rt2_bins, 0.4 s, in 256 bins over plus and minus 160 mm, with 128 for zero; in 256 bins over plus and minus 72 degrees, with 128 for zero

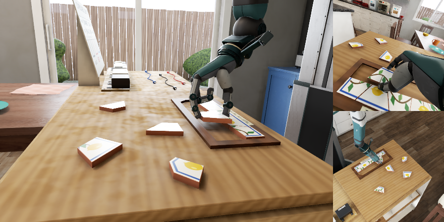R 492 212 48, 6 44 -90, 99 -15 -1, 31, tips 15 14 124, 15 77 125, 7 43 67. Camera 726 674 203, -26 -92 -29, -96 26 3

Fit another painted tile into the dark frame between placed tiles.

0 130 128 123 124 132 130 211 128 128 128 128 128 128 128 128 128
